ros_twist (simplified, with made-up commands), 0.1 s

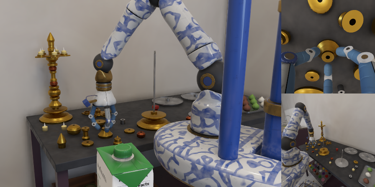R 467 90 40, 0 1 -100, 87 -49 -1, 37, tips 0 -27 146, 23 14 146, -23 13 146. Base. Camera -339 850 443, 62 -75 -24, -77 -64 0

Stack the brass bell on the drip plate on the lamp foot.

twist: {linear: {x: 0.003, y: 0.005, z: -0.012}, angular: {x: 0.00, y: 0.00, z: 0.00}}
gripper: {position: 0.024}
thumb: {thumb_x: 0.000, thumb_y: 0.000, thumb_z: 0.000}
index: {index_x: 0.018, index_y: 0.009, index_z: 0.000}
middle: {middle_x: -0.009, middle_y: 0.009, middle_z: 0.000}
cmd_vel: {linear: {x: 0.000, y: 0.000}, angular: {z: 0.00}}
